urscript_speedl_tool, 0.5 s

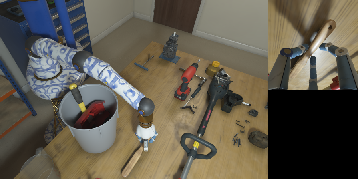R 81 809 385, 8 99 -14, 83 -15 -54, 34, tips 0 -23 149, 23 13 147, -23 13 147. Camera 850, 2 74 68, 100 -3 0

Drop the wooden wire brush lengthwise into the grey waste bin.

speedl(in_tool([0.000, 0.000, 0.000, 0.00, 0.00, 0.00]), a=5)
rq_move(227)
set_thumb([0.000, 0.059, -0.029])
set_index([-0.005, -0.016, -0.006])
set_middle([0.002, -0.009, 0.001])
